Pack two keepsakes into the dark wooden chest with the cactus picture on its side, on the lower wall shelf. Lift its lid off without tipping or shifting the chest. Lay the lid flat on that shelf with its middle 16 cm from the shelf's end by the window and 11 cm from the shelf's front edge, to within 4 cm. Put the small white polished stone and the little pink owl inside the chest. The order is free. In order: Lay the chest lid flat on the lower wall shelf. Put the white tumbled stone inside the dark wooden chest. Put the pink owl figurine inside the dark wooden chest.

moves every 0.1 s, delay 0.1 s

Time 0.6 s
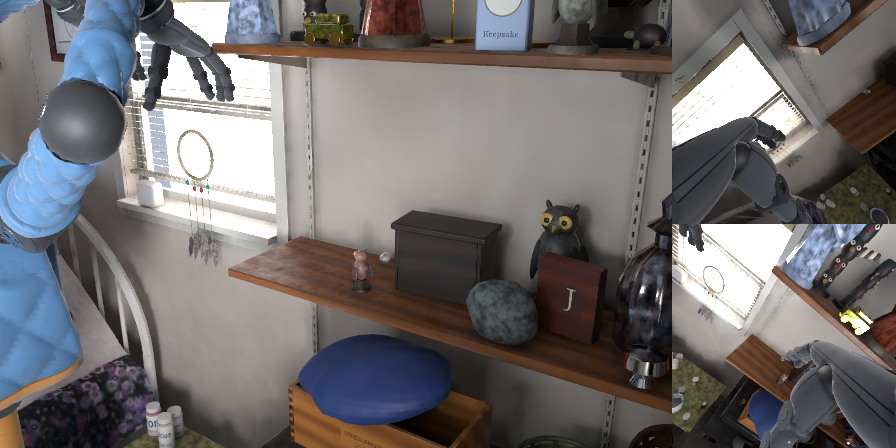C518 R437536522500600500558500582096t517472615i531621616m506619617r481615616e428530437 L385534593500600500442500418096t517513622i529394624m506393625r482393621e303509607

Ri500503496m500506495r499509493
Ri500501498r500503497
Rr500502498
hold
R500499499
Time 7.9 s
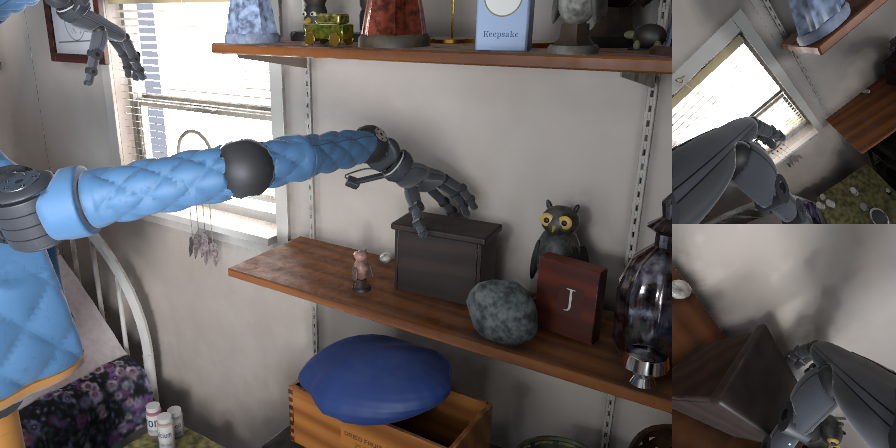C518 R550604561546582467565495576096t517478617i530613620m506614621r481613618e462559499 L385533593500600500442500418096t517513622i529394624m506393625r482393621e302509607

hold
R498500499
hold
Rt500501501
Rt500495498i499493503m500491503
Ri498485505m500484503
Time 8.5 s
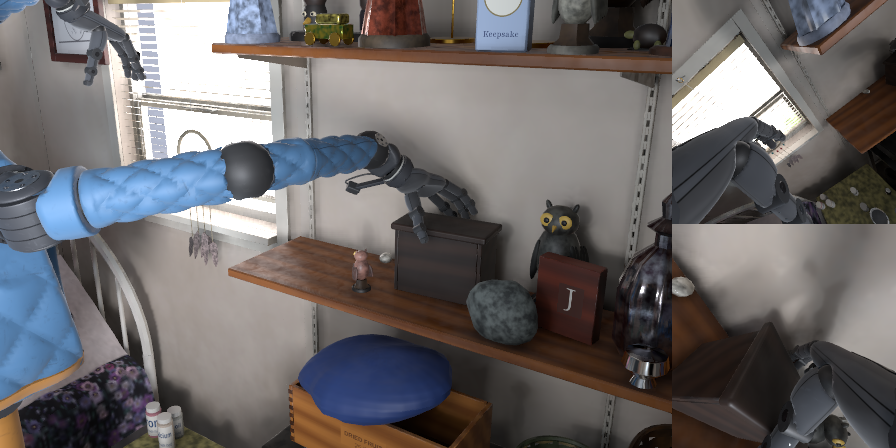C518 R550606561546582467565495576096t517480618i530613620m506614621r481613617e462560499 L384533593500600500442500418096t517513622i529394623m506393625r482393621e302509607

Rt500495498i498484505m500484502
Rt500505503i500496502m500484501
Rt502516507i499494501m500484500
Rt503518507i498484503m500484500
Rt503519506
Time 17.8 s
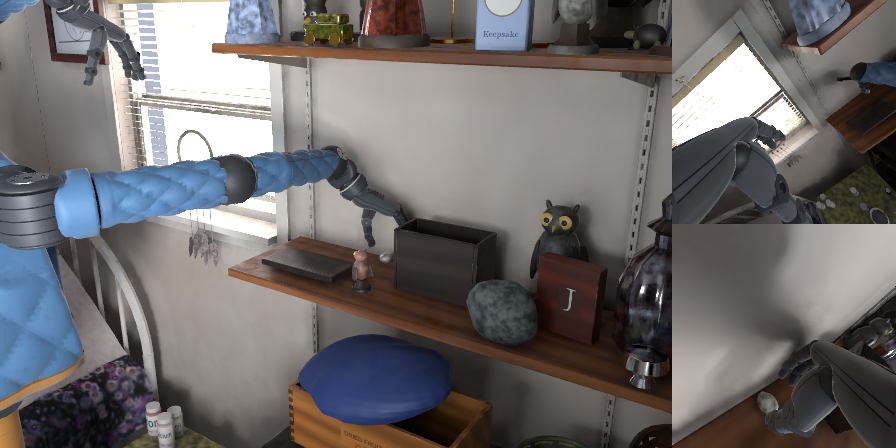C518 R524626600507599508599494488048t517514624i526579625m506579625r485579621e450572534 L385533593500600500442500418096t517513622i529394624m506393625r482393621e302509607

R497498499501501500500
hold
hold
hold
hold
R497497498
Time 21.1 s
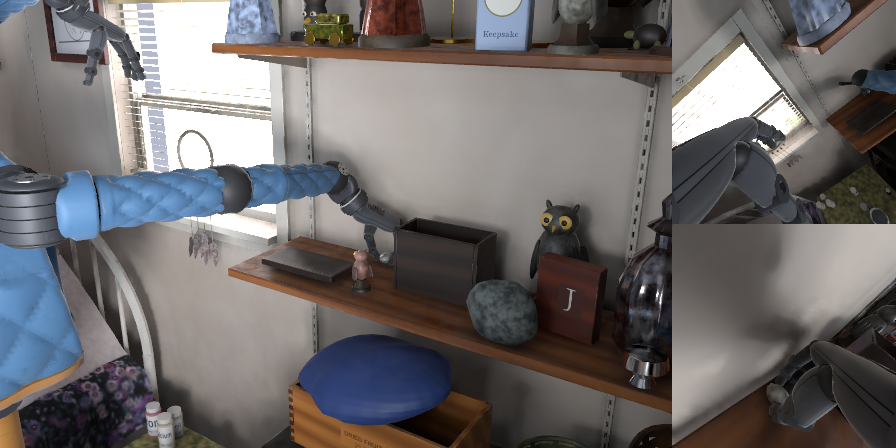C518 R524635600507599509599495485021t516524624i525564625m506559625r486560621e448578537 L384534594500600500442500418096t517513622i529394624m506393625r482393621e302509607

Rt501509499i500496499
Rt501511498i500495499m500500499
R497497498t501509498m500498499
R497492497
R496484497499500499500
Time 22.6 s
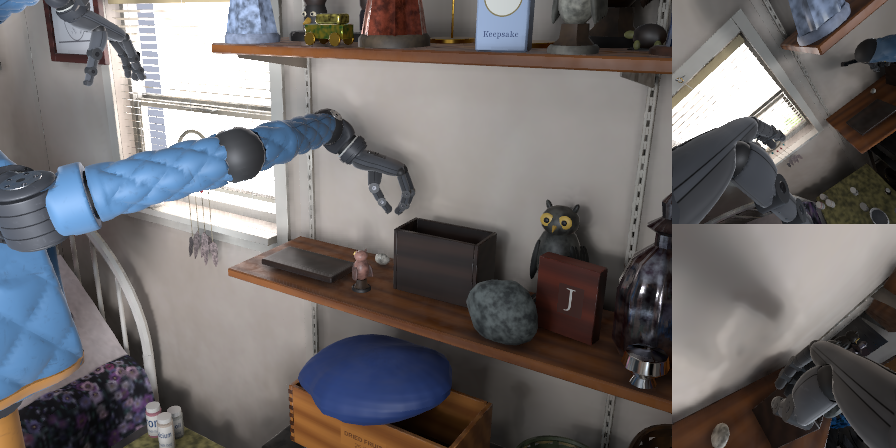C518 R529600584519598494597480488009t517533622i525559624m506558624r487555621e456558520 L384533593500600500442500418096t517513622i529394624m506393625r482393621e302509607

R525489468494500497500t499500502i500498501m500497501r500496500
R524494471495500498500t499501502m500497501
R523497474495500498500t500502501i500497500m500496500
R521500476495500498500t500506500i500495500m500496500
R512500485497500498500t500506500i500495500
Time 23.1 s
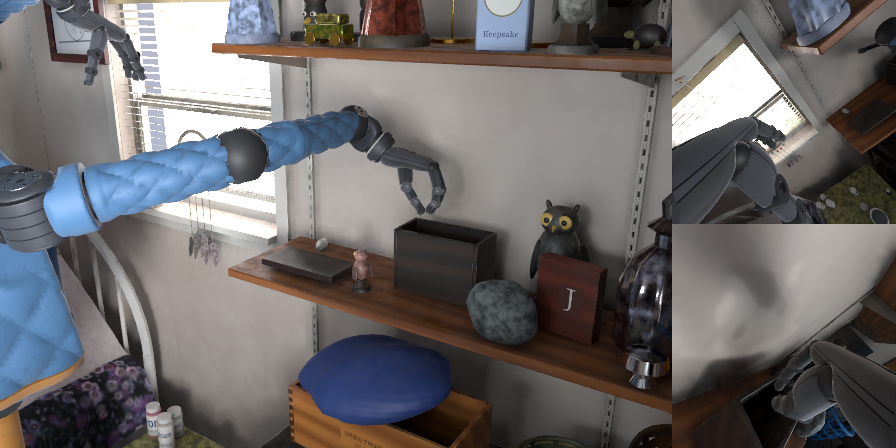C518 R544597568523596484596475490004t517535624i524557625m506554624r487552621e458557515 L385534593500600500442500418096t517513622i529394624m506393625r482393621e302509607

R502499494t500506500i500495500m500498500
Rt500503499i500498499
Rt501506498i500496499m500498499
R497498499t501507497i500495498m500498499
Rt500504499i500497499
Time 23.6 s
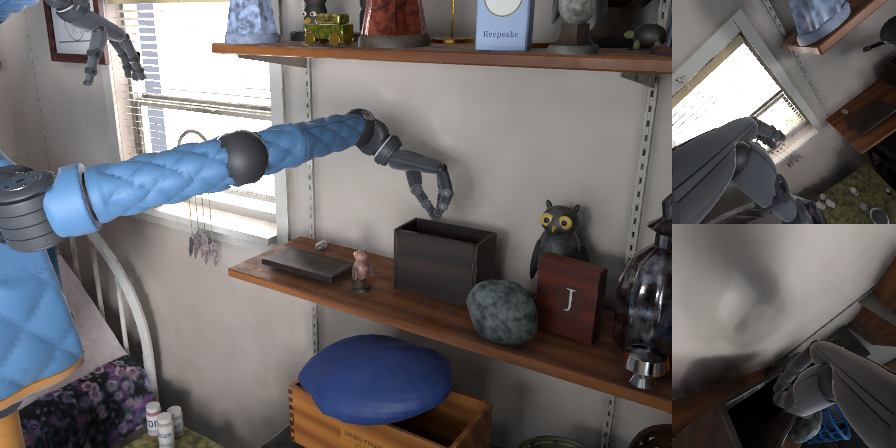C518 R546597565525595483596474490000t517541623i524552625m506551624r487552621e458558515 L384533593500600500442500418096t517513622i529394624m506393625r482393621e302509607

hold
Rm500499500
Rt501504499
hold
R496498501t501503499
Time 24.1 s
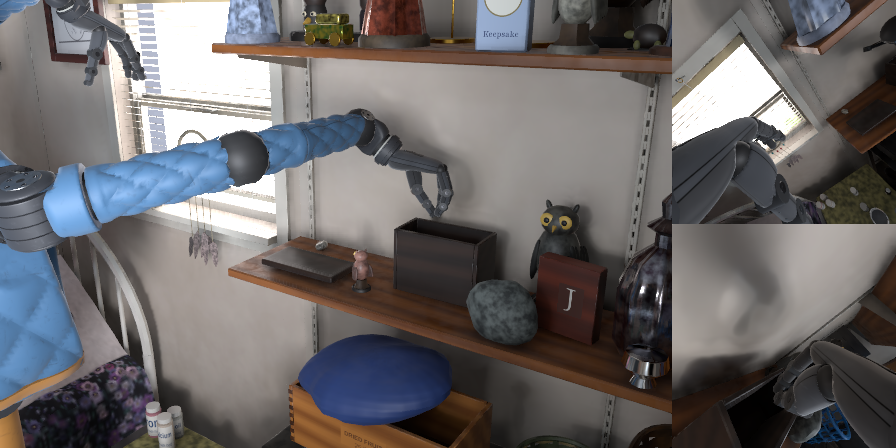C518 R546597565525595483596474490000t516541623i524552625m506551625r487552621e458558515 L385533593500600500442500418096t517513622i529394623m506393625r482393621e302509607

R491498506501500501500t500496500i500505501m500506501r499507501
R484498513503500502500t500483501i502518502m500516501r499516501
R477498520503501503500t500475501i503527501m500526501r498525500
R472500525502501503500t500479500i502520499m500518499r498518499
R467504529502501503500m500513499r499512499
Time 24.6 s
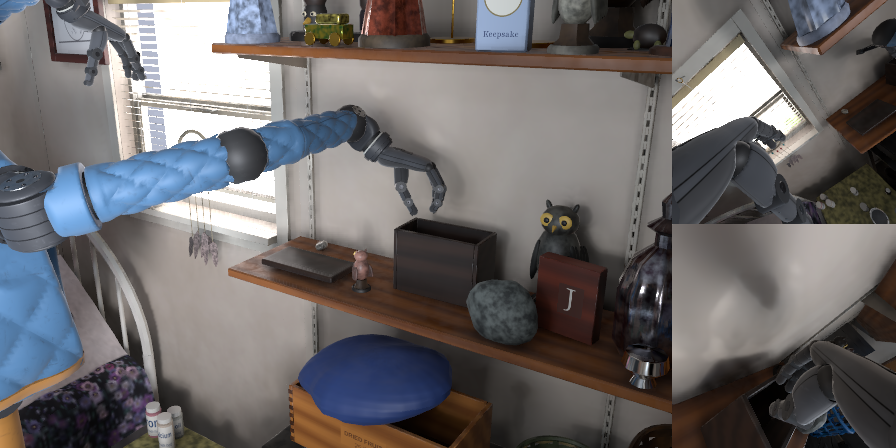C518 R539597572521597486597477489033t517522625i526573626m506571626r485572622e458557517 L385533593500600500442500418096t517513622i529394624m506393625r482393621e302509607

R464508532503501503500i500503499
R463512533503500503500
R463514534502500502500
R463515533502501502500
R463517533502501503500
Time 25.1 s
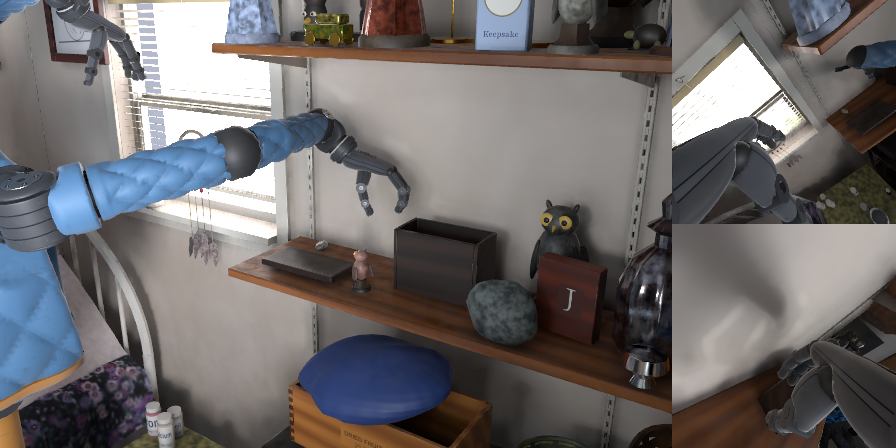C518 R520604591516598490598482487047t516515624i526579625m506579625r485579621e454558525 L385534593500600500442500418096t517513622i529394624m506393625r482393621e302509607

R464519533502501503500
R465519532502501503500
R467519529502501503500
R469518526502501503500
R472517523502500502500
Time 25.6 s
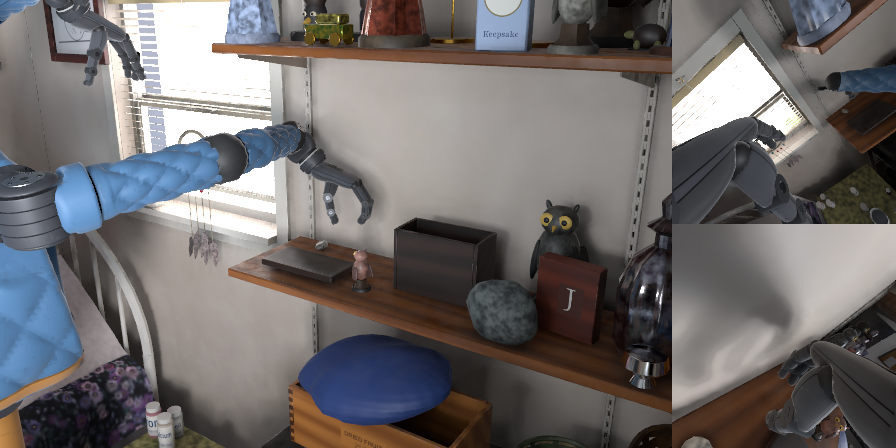C518 R501615609510599494598489484047t516515624i526579625m506579625r485579621e446564539 L384534594500600500442500418096t517513622i529394623m506393625r482393621e302509607

R475516521502500502500
R478514518502501503500
R481513515502501503500
R484511511502501503500
R488508508502501503500
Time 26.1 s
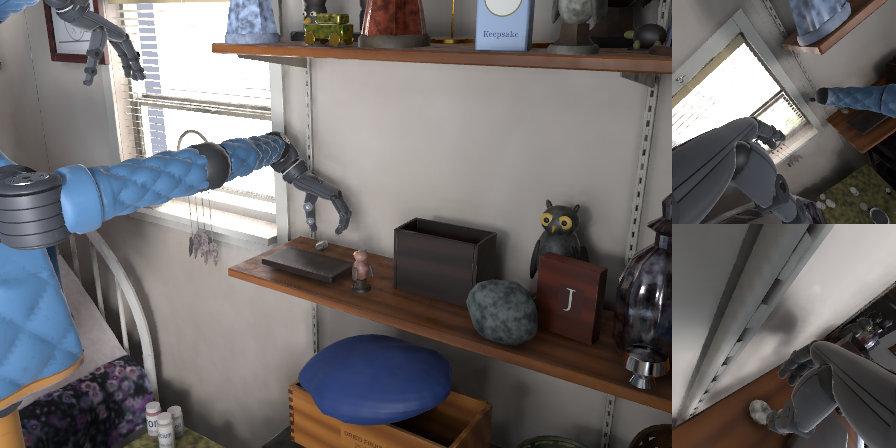C518 R490625620505600497598495483047t516515624i526579625m506579625r485579621e436570550 L384534594500600500442500418096t517513622i529394624m506393625r482393621e302509607

R493503503
hold
hold
hold
hold
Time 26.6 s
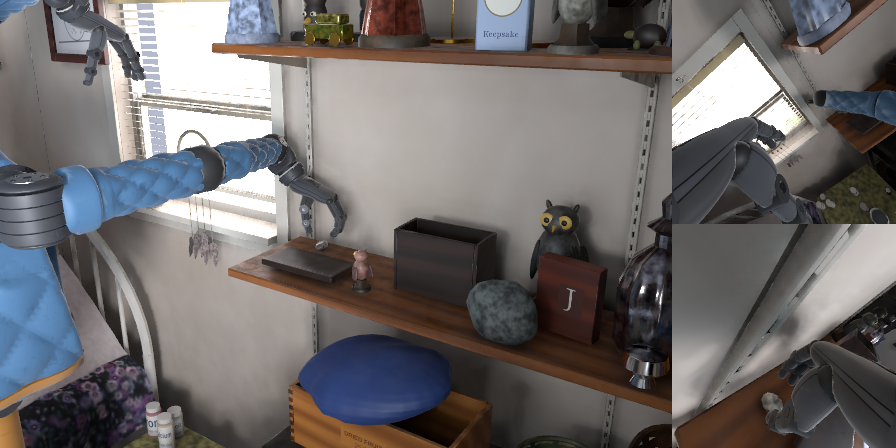C518 R487626622503600498598497482047t516515624i526579625m506579625r485579621e433572553 L384533594500600500442500418096t517513622i529394623m506393625r482393621e302509607

hold
R499499497
hold
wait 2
R498505496500502501500
R498511495500503501500
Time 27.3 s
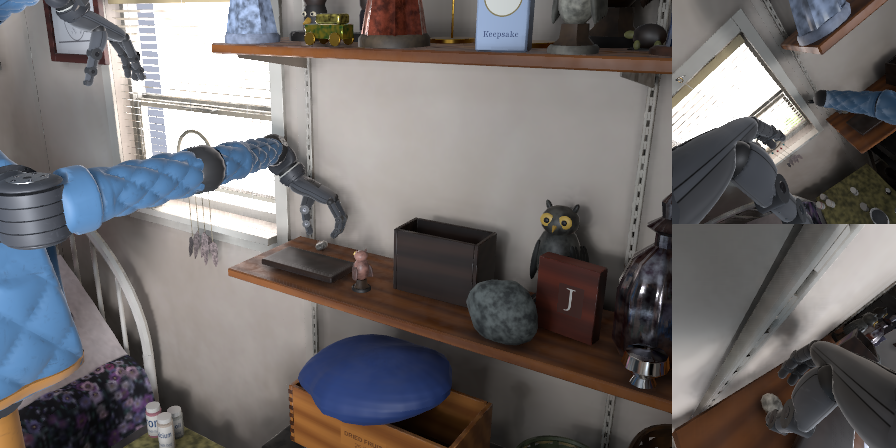C518 R488627621502600498598497481047t516515624i526579625m506579625r485579621e433572552 L384533594500600500442500418096t517513622i529394624m506393625r482393621e302509607

R497514496
R497513496
R498511497
R498508497
R497504498
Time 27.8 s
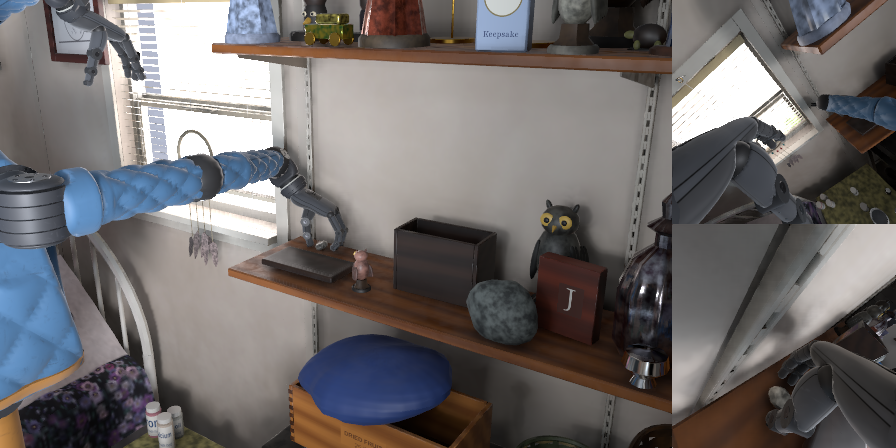C518 R488634621502600498598498479047t516515624i526579625m506579625r485579621e432576553 L384534594500600500442500418096t517513622i529394623m506393625r482393621e302509607

R498500497
hold
R498500497500501500500
Rt500499500
hold
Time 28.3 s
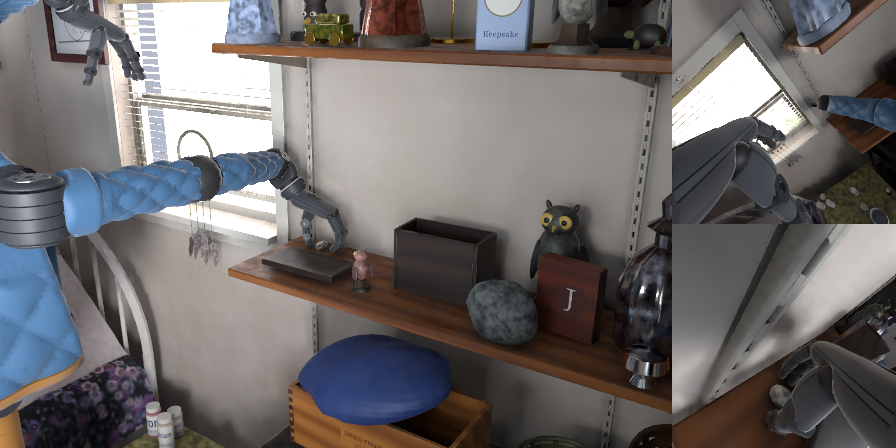C518 R488635621501600498598498479048t516515624i526579625m506579625r485579621e431577554 L384533594500600500442500418096t517513622i529394623m506393625r482393621e302509607

Rt501504500i500497500m500497500r500497500
Rt500505500i500495500m500495500r500495500
Ri500495500m500495500
Rt500505500i500495500m500495500r500495500
Rt501505500i500495500m500495500r500495500
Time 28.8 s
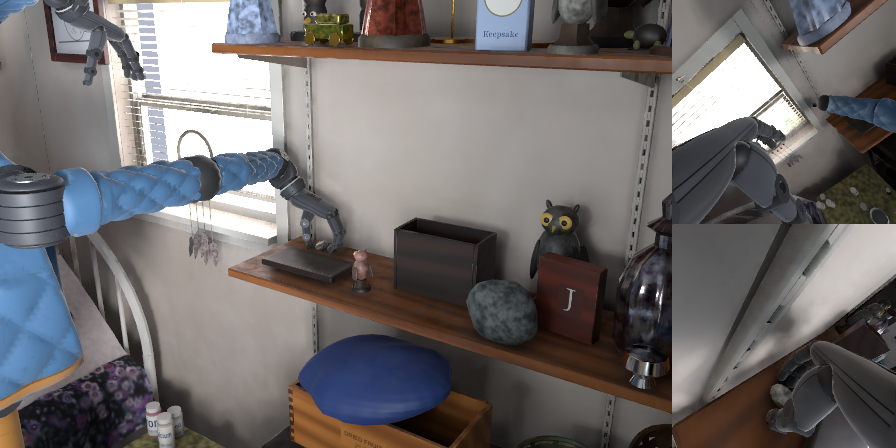C518 R487635621501600498598499479040t516517624i526574625m506574625r485574621e431577554 L384533594500600500442500418096t517513622i529394624m506393625r482393621e302509607

Rt501505500i500495500m500495500r500495500
Rt501505500i499495500m500495500r500495500
Rt501506500i499495500m500495500r500495500
Rt500506500i499495500m500495500r500495500
Rt500507500i499494500m500494500r500495500
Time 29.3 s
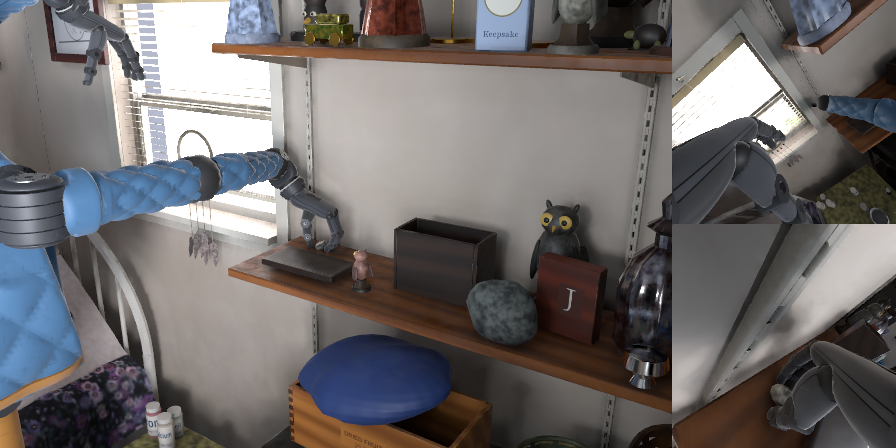C518 R487635621501600499598499479030t516520624i525566625m506566625r486566621e431577554 L384533594500600500442500418096t517513622i529394624m506393625r482393621e302509607

Rt500508500i499494500m500494500r500495500
Rt501508500i499494500m500494500r500495500
Rt501506499i499494499m500499499r500495500
Rt501506499i500497500m500498499r500495500
Rt501510498i500497499m500497499r501494500
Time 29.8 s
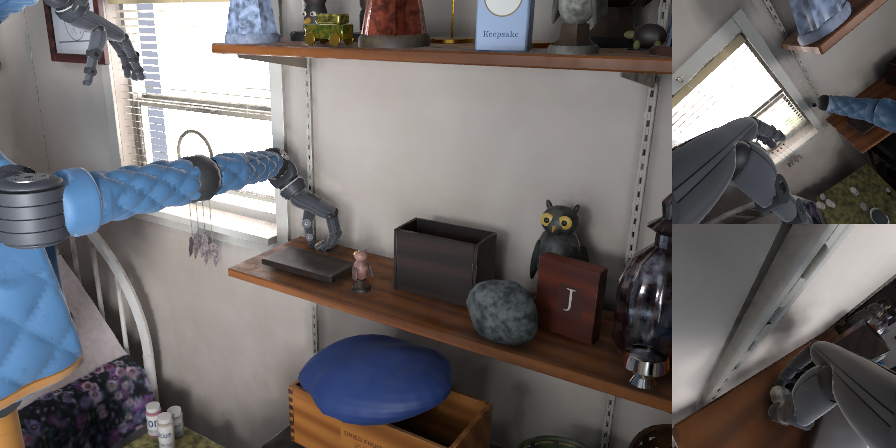C518 R487635621501600499598499479020t516523625i525559625m506561625r486559621e431577554 L384533594500600500442500418096t517513622i529394624m506393625r482393621e302509607

Rt501513497i500496498
R499500497
R499495496
R498489495t501510498m500496498
R501482493499499498500
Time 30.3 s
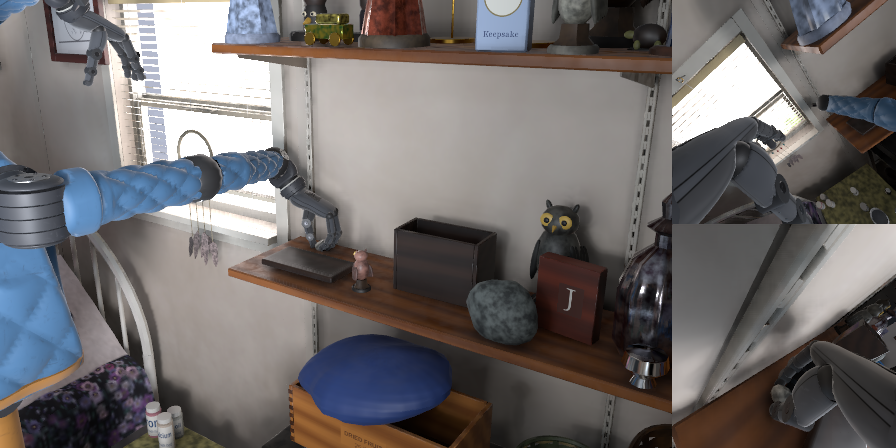C518 R487634620501600498598498478018t516526624i525560625m506562626r487554621e431577554 L384534594500600500442500418096t517513622i529394624m506393625r482393621e302509607

R505479489498499497500
R511477483498499497500
R516476479498499497500
R521474475498499497500
R525473472498499497500
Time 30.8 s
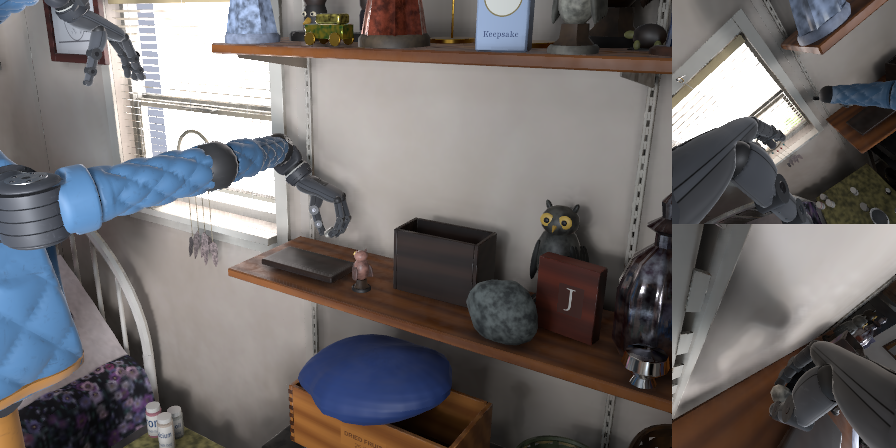C518 R494623613507600495598492481018t516526624i525559625m506562625r487553621e440569546 L384533594500600500442500418096t517513622i529394624m506393625r482393621e302509607

R527472469497499498500
R529472467497499498500
R530473467498499497500
R530475467498499497500
R531477466497500498500
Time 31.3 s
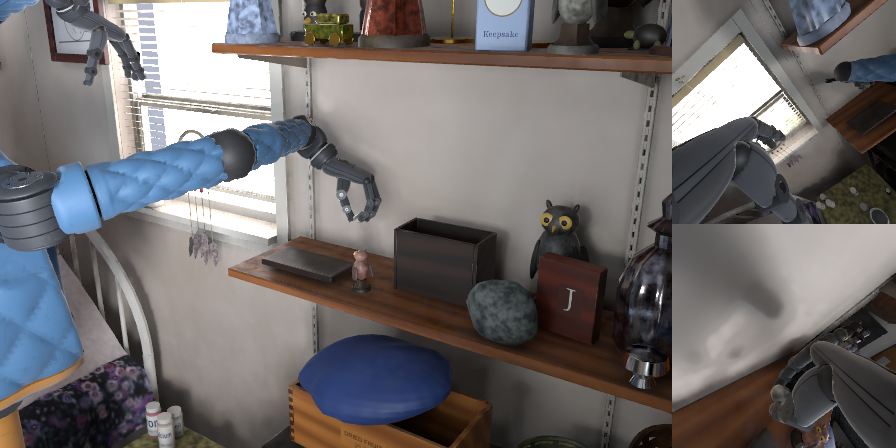C518 R512608596512599491598487483018t516526624i525559625m506562625r487553621e451561532 L384533593500600500442500418096t517513622i529394624m506393625r482393621e302509607

R532479466497500498500
R532481466498499497500
R532484467498499497500
R531487468497499497500
R529490470497499497500
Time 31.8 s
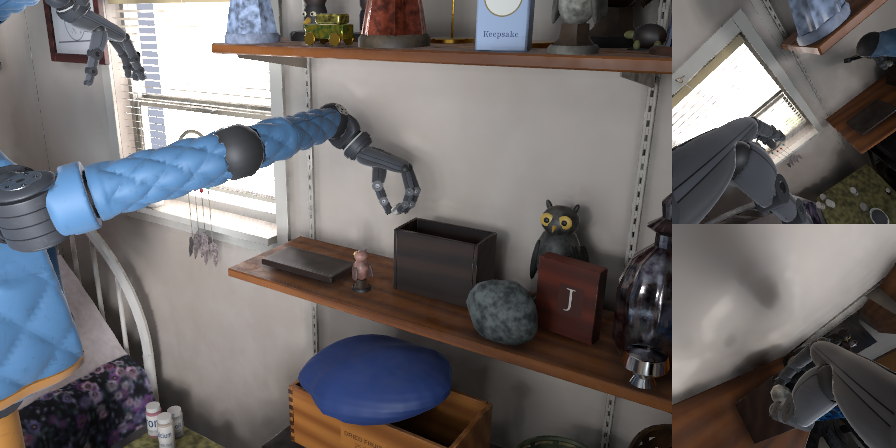C518 R531599578516598486597482485018t516526624i525559625m506562625r487553621e456557521 L385533593500600500442500418096t517513622i529394624m506393625r482393621e302509607

R526493473497499497500
R524495475497499497500
R522498477497499497500
R519500480498499497500
R516501482498499497500
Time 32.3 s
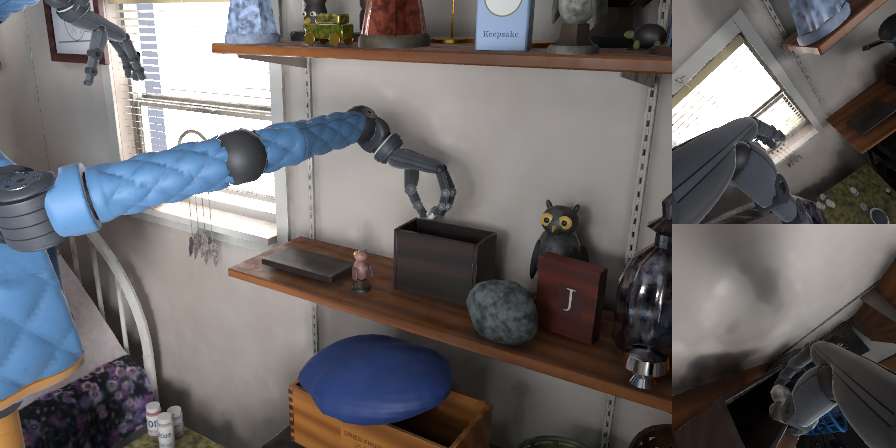C518 R546597564521596481596476488018t516526624i525559625m506562625r487553621e457558517 L385534593500600500442500418096t517513622i529394624m506393625r482393621e302509607

R514501484497499498500
R511501487497500498500
R507500490497499497500
R503498494
R499498496499500499500
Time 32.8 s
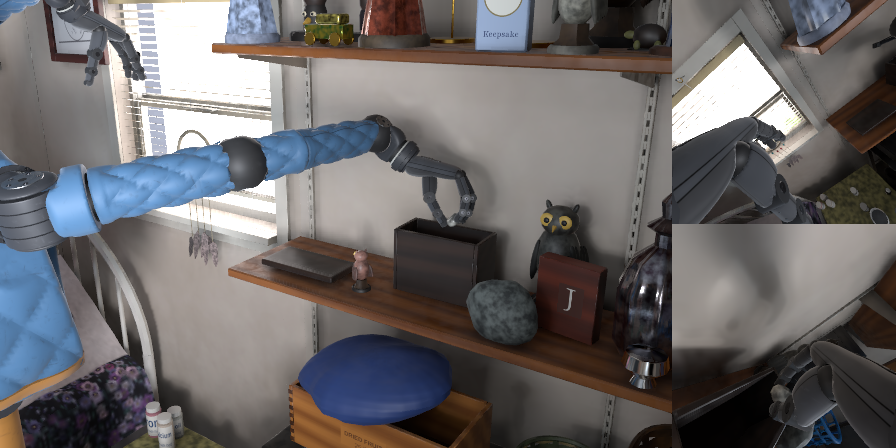C518 R555598556525594476596472491018t516526624i525559625m506562625r487553621e457561519 L385534594500600500442500418096t517513622i529394624m506393625r482393621e302509607

hold
hold
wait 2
R496498500
R495498500
hold
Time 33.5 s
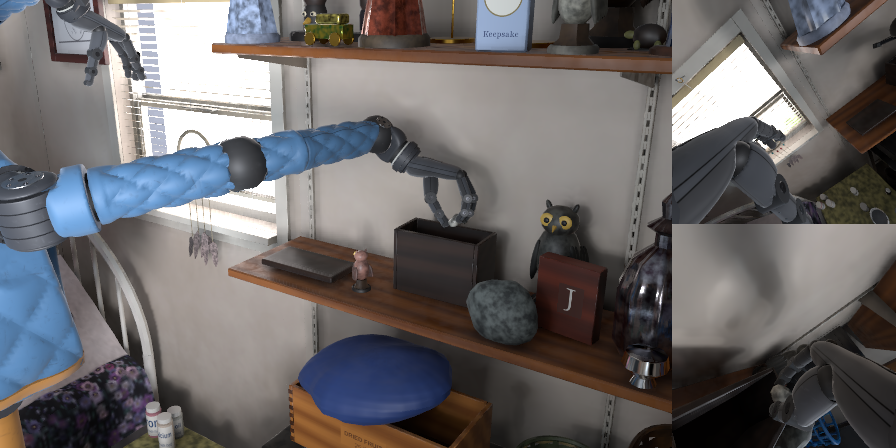C518 R555598557526594476595472491018t516526624i525559625m506562625r487553621e457562519 L385534593500600500442500418096t517513622i529394624m506393625r482393621e302509607

hold
hold
R498503497
R500510496499499500500
R500518496
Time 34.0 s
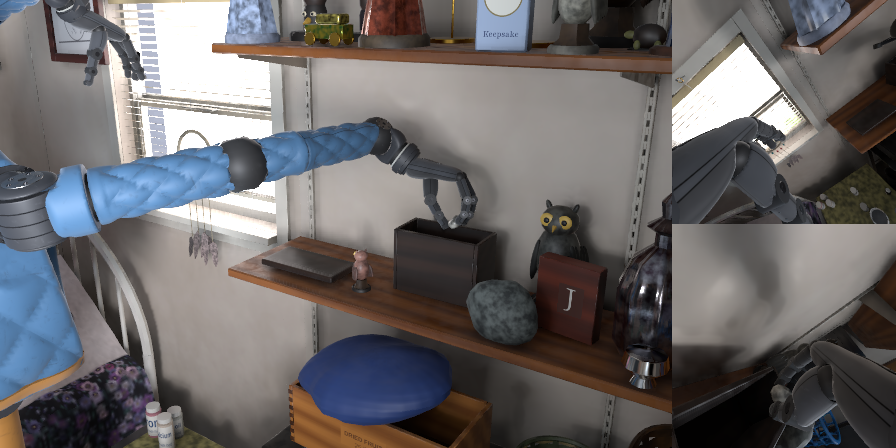C518 R555600556526594476595472491018t516526624i525559625m506562625r487553621e457562519 L384533593500600500442500418096t517513622i529394624m506393625r482393621e302509607

R498522498499498500500m500494498
R497525498499498500500
R496526498499498501500
R497524498498498501500
R497521499
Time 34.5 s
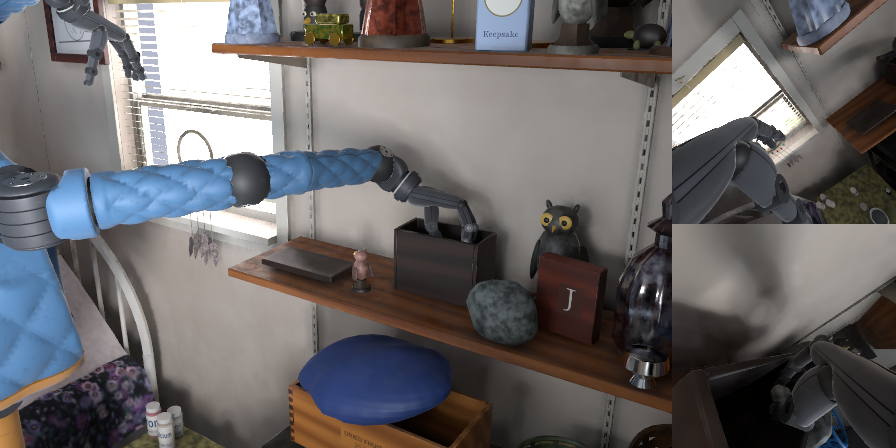C518 R555614555525593474596472495018t516526624i525559625m506561625r487553621e459568517 L385534593500600500442500418096t517513622i529394623m506393625r482393621e302509607

R496518499499499501500
R496514498
R497510499500499500500
R497507498
R496503499
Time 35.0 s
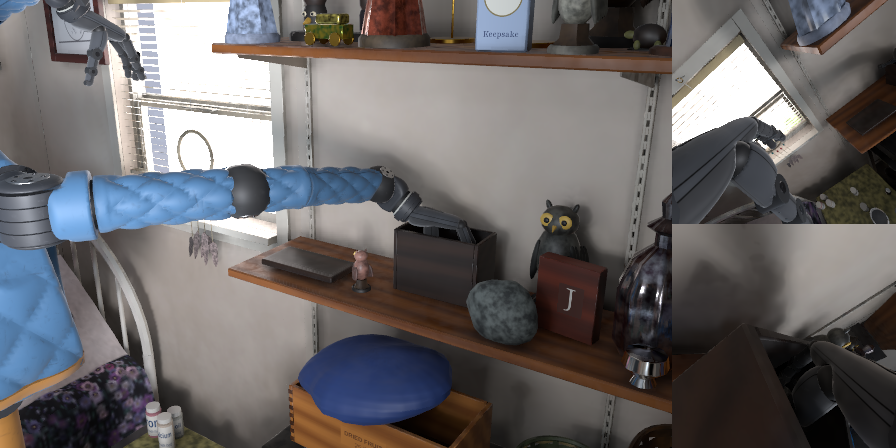C518 R556624555525593473596473498018t516526624i525559625m506561625r487553621e458574519 L385534593500600500442500418096t517513622i529394623m506393625r482393621e302509607

hold
hold
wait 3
R497497498
hold
R497497499499500500500
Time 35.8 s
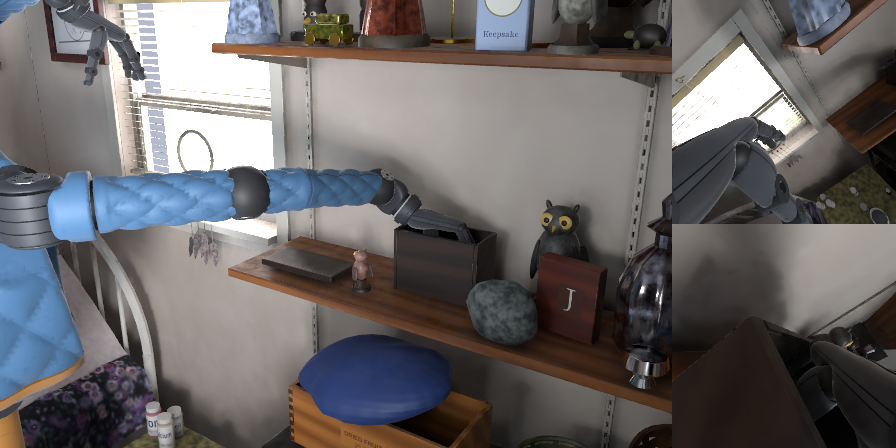C518 R555624555525593473596473498018t516526624i525559625m506561625r487553621e458574519 L385533593500600500442500418096t517513622i529394624m506393625r482393621e302509607

hold
hold
Rt501507499i500496499m500496498
Rt500502500i500499500m500499500
Rt500499500i500501500m500501500r500501500
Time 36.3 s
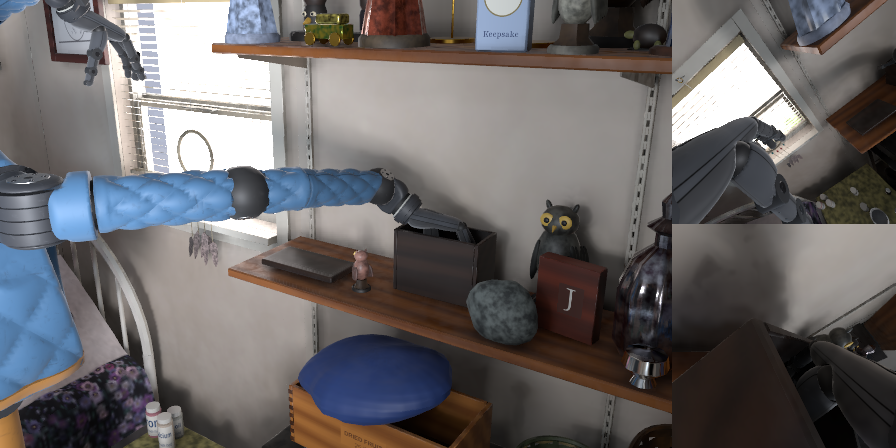C518 R556624555525593473596473498019t516525624i525559625m506561625r487553621e458574520 L385534593500600500442500418096t517513622i529394624m506393625r482393621e302509607

Ri500502500m500502500r500502500
Rt500499500i500502500m500502500r500503500
Rt500498500i500503500m500502500r500503500
Rt500495500i501507500m500507500r499507500
Rt501495499i501510499m500509499r499515500
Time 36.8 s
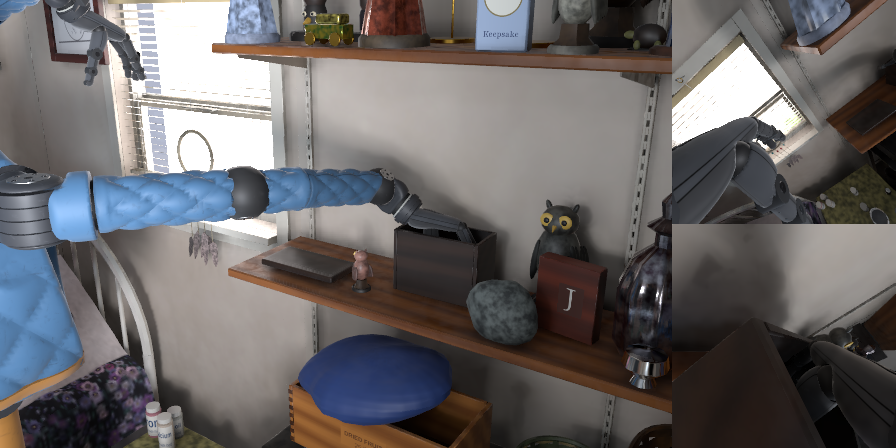C518 R556624555525593473596473498024t516523624i525563625m506564625r487557621e458574520 L385534593500600500442500418096t517513622i529394624m506393625r482393621e302509607

Rt501498499i501508500m500507499r499513500
Rt501501500r499509500
R496497499t500502500
R496491499501500500500
R497484499r500501500
